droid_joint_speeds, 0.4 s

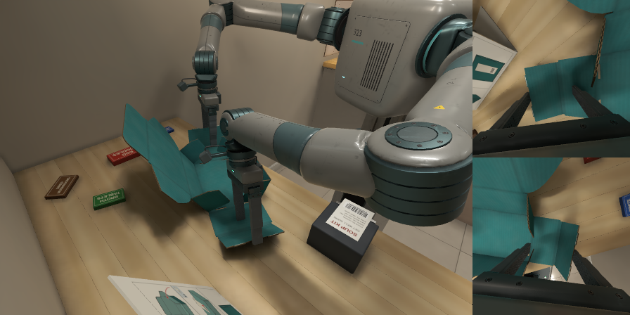R joints 99 42 -117 112 -91 66 -111, 553 -215 955, 0 3 -100, -1 -100 -3, 107. L joints 80 29 -100 105 -107 98 -103, 559 202 917, 1 36 -93, -1 -93 -36, 108. Torso joints 791. Base. Camera 728 562 1405, -28 -77 -57, -94 33 2

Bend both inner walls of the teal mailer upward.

[-0.11, -0.09, 0.12, -0.01, 0.03, -0.20, 0.07, 0.14, 0.00, 0.00, 0.00, 0.00, 0.00, 0.00, 0.00, 0.21, -0.003, 0.000, 0.000, 0.000]
